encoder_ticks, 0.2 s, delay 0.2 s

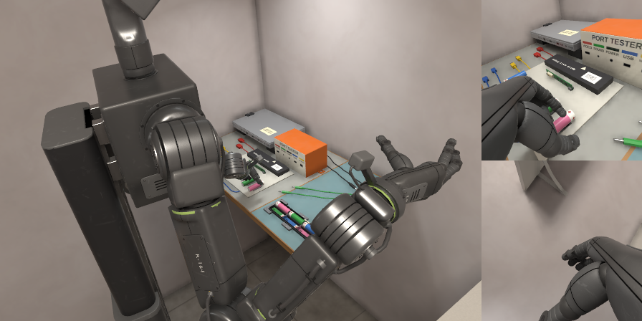R joints -5 20 55 137 82 -65 73, 394 -366 502, 61 78 13, 79 -60 -9, 81, tips 13 -10 103, 18 89 104, 3 90 105, -11 90 102, -24 88 86. L joints -22 11 -13 115 -39 -72 114, 376 264 64, 49 -6 -87, -16 -99 -2, 17, tips 13 -19 104, 13 -60 105, 6 -37 62, -8 -34 55, -18 -32 50. Torso joints 866. Base. Camera -10 -726 805, 27 81 -52, 92 -38 -12
1994,2275,2675,3602,2979,1305,2877,81,13,-10,103,18,89,104,3,90,105,-11,90,102,-24,88,86,1794,2170,1899,3355,1602,1232,3344,17,13,-19,104,13,-60,105,6,-37,62,-8,-34,55,-18,-32,50,866,0,0,2048

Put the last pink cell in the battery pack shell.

1994,2274,2675,3602,2979,1305,2877,81,13,-10,103,18,89,104,3,90,105,-11,90,102,-24,88,86,1792,2100,1948,3279,1481,1255,3552,17,12,-19,104,13,-59,105,5,-37,61,-8,-34,55,-18,-32,50,866,0,0,2048
